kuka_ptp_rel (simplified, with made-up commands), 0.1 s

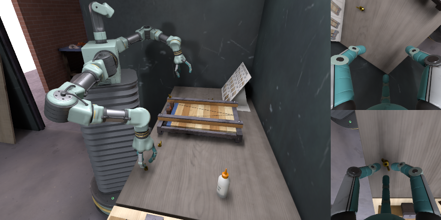R joints 98 114 -125 124 -133 82 -134, 178 -524 52, 0 0 -100, 58 -81 0, 29, tips 0 -23 146, 20 11 147, -19 12 146. L joints 108 38 -115 97 -112 79 -107, 580 215 220, 25 0 -97, -77 -60 -20, 100, tips 0 58 147, 51 -29 146, -50 -29 147. Torso joints 426. Base. Camera 156 -1166 663, 17 86 -48, 98 -21 -3

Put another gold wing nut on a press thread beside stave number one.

R: PTP_REL {A1 0.46, A2 -0.80, A3 -2.48, A4 -0.96, A5 -0.17, A6 -2.34, A7 1.35}
R: GRIP(29.9)
L: GRIP(100.1)
